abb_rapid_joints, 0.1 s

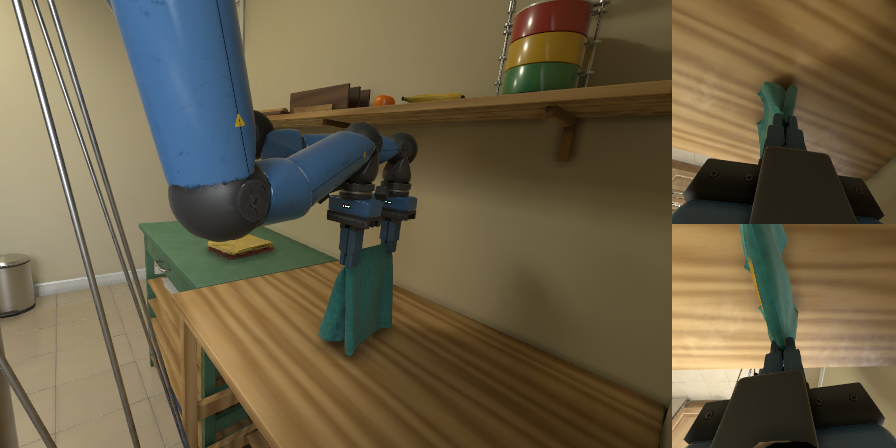R joints -24 8 103 0 -111 9, 441 -53 205, 0 0 -100, 26 -96 0, 7. L joints -24 35 62 0 -96 40, 589 -11 204, 0 0 -100, 27 -96 0, 7. Torso joints 841. Base. Camera 66 -513 397, 58 79 -21, 82 -57 8
T_ROB_R: MoveAbsJ [-24.2,7.7,103.0,0.1,-110.6,9.0], vmax, fine, tool0;
T_ROB_R: g_MoveTo 6.7;
T_ROB_L: MoveAbsJ [-24.1,34.7,61.7,-0.3,-96.4,39.8], vmax, fine, tool0;
T_ROB_L: g_MoveTo 7.1;
Set_torso [841.3];
Set_base [0.0,0.0,0.0];

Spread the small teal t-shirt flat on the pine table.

T_ROB_R: MoveAbsJ [-24.3,8.4,103.5,-0.1,-112.0,8.2], vmax, fine, tool0;
T_ROB_R: g_MoveTo 5.4;
T_ROB_L: MoveAbsJ [-23.9,34.9,62.9,-0.3,-97.8,40.4], vmax, fine, tool0;
T_ROB_L: g_MoveTo 5.2;
Set_base [0.0,0.1,0.0];
